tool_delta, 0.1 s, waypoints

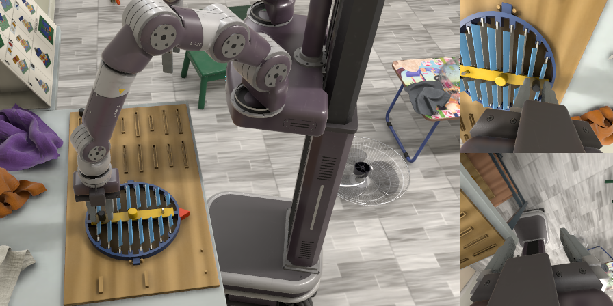R -120 983 1358, 0 100 0, 12 0 99, 94. L -239 1021 804, -1 100 -1, -98 -1 -18, 27. Base. Camera 1072, 4 71 70, 100 -5 0

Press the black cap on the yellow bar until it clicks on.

R500500500500500500500 L500500489500499500500 B500500500
